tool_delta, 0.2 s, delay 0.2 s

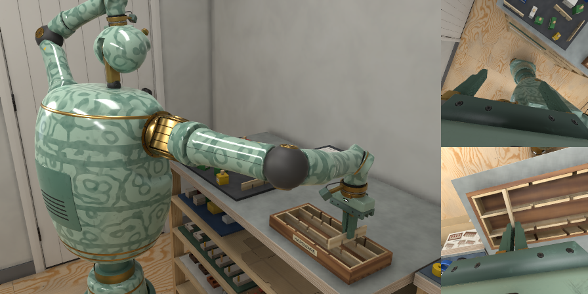R 344 598 941, 1 100 -1, -52 1 86, 5. L -342 195 1428, 6 100 7, 77 0 -64, 110. Base. Camera 680, 0 34 94, 100 1 0

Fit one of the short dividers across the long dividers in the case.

R501495507500493501495 B500500500
